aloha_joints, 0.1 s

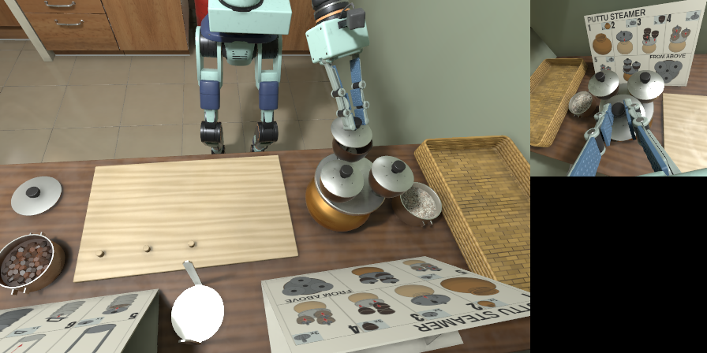R joints 24 26 50 110 113 -12 50, 639 206 274, 65 31 -69, 43 -90 -1, 22. Torso joints 377. Camera 1025 -44 684, -52 12 -85, 8 99 9
[0.426, 0.462, 0.864, 1.920, 1.973, -0.210, 0.873, 0.16, 0.377]

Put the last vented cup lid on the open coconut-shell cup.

[0.248, 0.435, 0.670, 1.937, 1.852, -0.141, 1.053, 0.09, 0.378]
